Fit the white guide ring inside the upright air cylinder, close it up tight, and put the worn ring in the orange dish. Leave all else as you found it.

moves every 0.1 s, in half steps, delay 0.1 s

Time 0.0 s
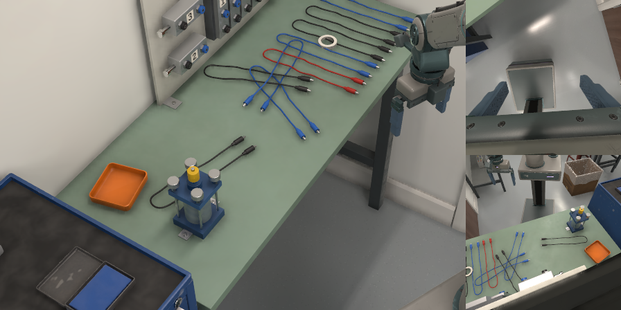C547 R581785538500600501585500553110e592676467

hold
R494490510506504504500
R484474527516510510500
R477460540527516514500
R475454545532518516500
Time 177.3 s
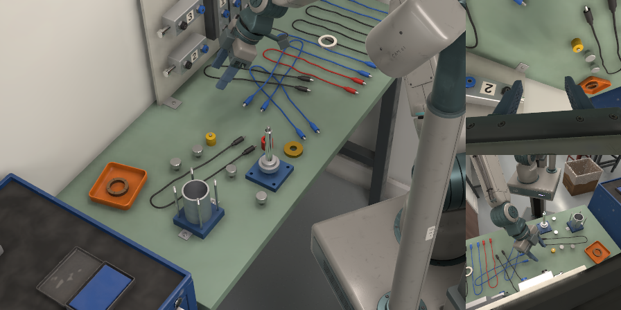C547 R481798597447585494512500401064e569703552

R597498593500512500500
R597502593500512500500
R597506591500510500500
R597508591500510500500
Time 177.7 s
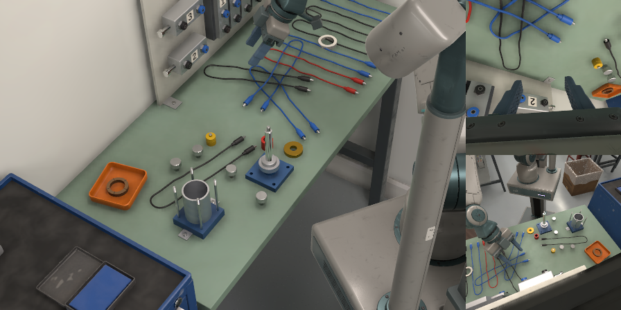C547 R498798614447585497505500400064e577705556

R597510591500512500500
R597514591500512500500e543542530
R595518592500510500500
R597524593500510500500
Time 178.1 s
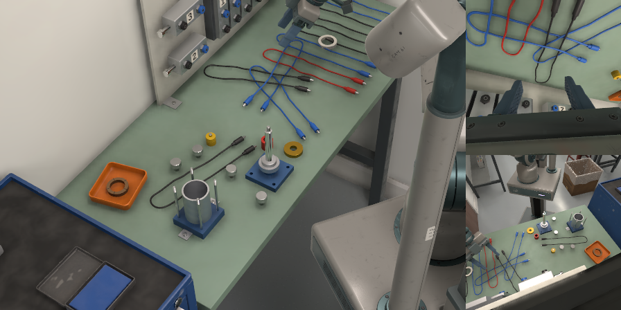C547 R520801635447585502497500400064e588715563

R594530590500510500500
R588536582502510499500
R578542576502510499500
R564548560502508499500
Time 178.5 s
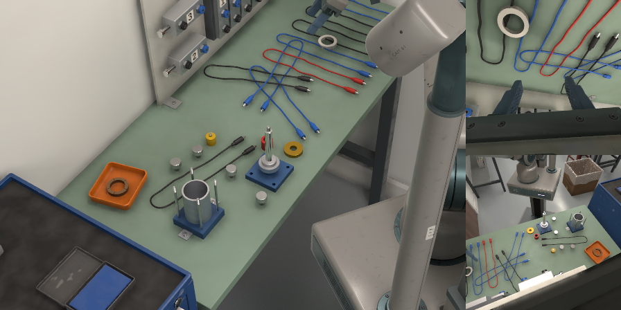C547 R538808652447585505490500401064e592729570

R548554546500506500500
R528556527500506500500
R513552514
R502534504
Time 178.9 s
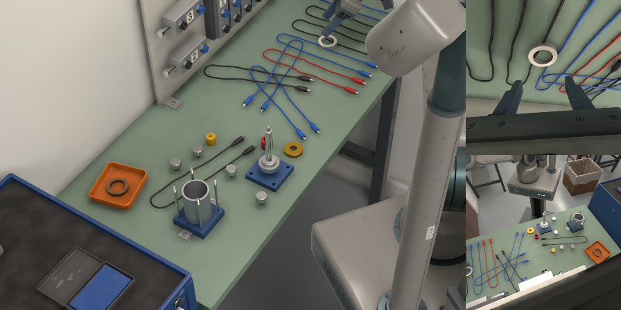C547 R545819659448585507486500401064e592740573

R500516500
hold
hold
hold
R501514497
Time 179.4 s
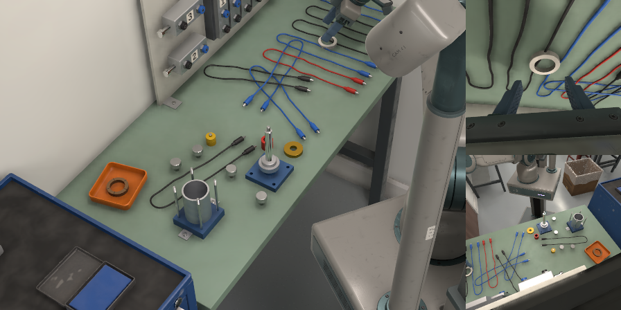C547 R545821659448585507486500401064e592741574

R502530495
R502538495
R502534495
R503520496
